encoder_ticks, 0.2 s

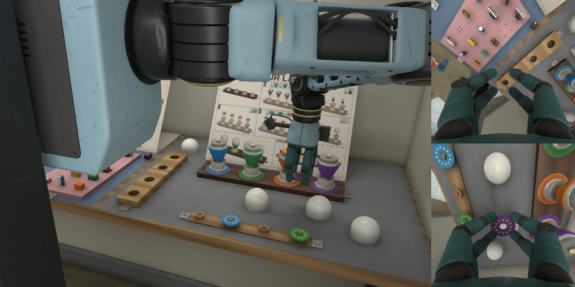R joints 92 73 -111 111 -97 72 -137, 416 -331 101, -1 0 -100, 100 -8 -1, 21, tips 19 -18 131, 19 19 130, -19 20 131, -19 -19 130. L joints 89 50 -90 121 -91 90 26, 398 147 203, 1 0 -100, 70 -71 0, 19, tips 19 18 131, 19 -18 131, -19 -18 131, -19 18 131. Torso joints 740. Base. Camera -332 -390 469, 87 31 -38, 34 -94 1
3090,2881,785,3314,949,2866,494,21,19,-18,131,19,19,130,-19,20,131,-19,-19,130,3065,2612,1021,3423,1010,3066,2343,19,19,18,131,19,-18,131,-19,-18,131,-19,18,131,740,0,0,2048

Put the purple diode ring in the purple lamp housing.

3111,2817,812,3166,1012,2897,426,6,18,-16,130,19,15,129,-19,15,130,-19,-15,129,3062,2612,1019,3423,1006,3064,2343,19,19,18,131,19,-18,131,-19,-18,130,-19,18,131,743,0,0,2048
